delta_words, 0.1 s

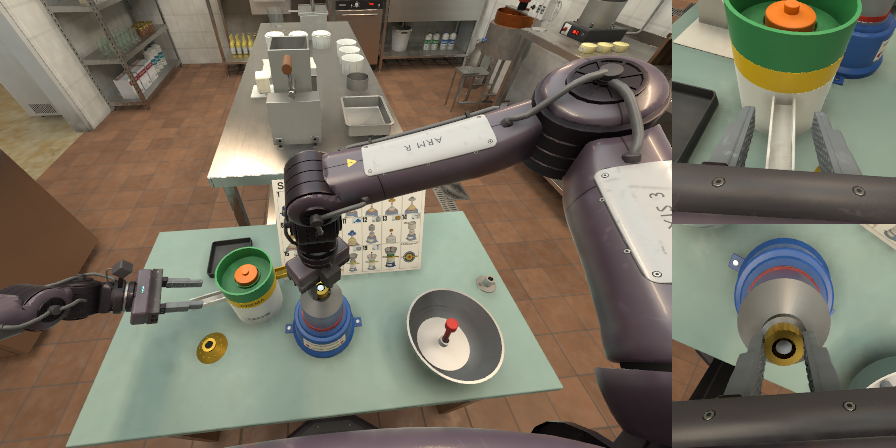R -30 504 266, 0 100 0, 77 0 64, 31. L -330 589 293, 82 50 29, 34 0 -94, 48. Base. Camera 718, 0 75 66, 100 0 0

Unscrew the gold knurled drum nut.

R right 1 ccw 28 close 10 L right 0 tipaway 0 B500500500
